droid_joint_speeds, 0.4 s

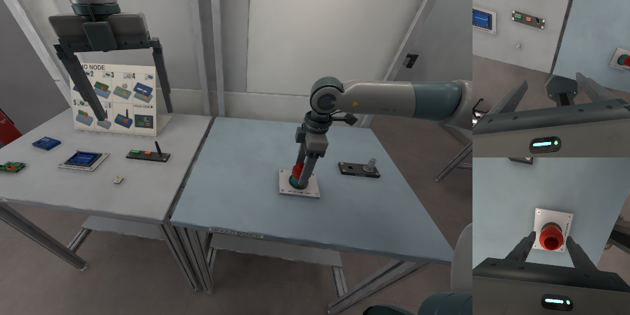R joints 104 62 -104 120 -85 86 -10, 508 -338 67, -1 0 -100, -92 38 1, 80. L joints 123 26 -94 94 -59 98 -111, 554 96 322, 0 0 -100, 0 -100 0, 128. Torso joints 666. Camera 137 -22 519, 72 -18 -67, -25 -97 0

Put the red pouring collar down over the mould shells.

[0.26, 0.04, 0.19, 0.01, 0.31, 0.31, 0.00, 0.37, 0.00, 0.00, 0.00, 0.00, 0.00, 0.00, 0.00, 0.00, 0.000]
